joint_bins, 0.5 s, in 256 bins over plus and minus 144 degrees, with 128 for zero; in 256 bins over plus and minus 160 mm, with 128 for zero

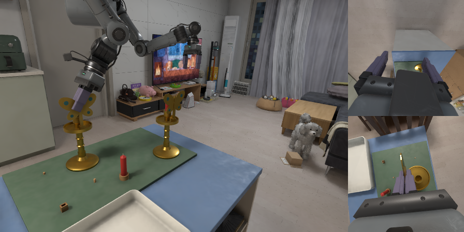R joints -15 101 -39 121 -69 -25 78, 94 -575 246, -38 -38 -84, -71 71 0, 6. L joints 33 -13 -28 80 36 -115 36, 536 -19 332, -2 -17 -98, 61 -78 12, 94. Torso joints 723. Base. Camera 379 -1208 456, 6 94 -34, 100 -4 5

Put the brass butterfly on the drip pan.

128 128 128 128 128 128 128 90 128 128 128 128 128 128 128 255 128 128 128 128
